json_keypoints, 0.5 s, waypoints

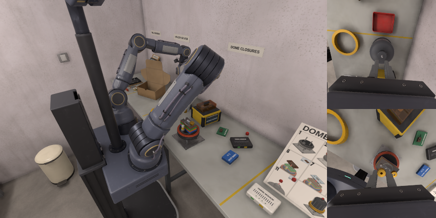R 372 -43 1057, 0 0 -100, 64 -77 1, 24. L 566 228 1069, 0 0 -100, 100 0 0, 16. Base. Camera -90 -644 1548, 40 74 -54, 86 -51 -7
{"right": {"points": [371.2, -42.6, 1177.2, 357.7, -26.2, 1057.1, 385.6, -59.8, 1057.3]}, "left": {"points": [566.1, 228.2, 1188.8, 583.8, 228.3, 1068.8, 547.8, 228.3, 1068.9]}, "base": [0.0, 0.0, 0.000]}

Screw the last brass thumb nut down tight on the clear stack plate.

{"right": {"points": [370.4, -41.1, 1166.6, 364.3, -33.5, 1046.5, 377.5, -49.5, 1046.6]}, "left": {"points": [565.9, 229.0, 1188.8, 583.8, 228.9, 1068.7, 547.8, 229.0, 1068.8]}, "base": [0.0, 0.1, 0.000]}
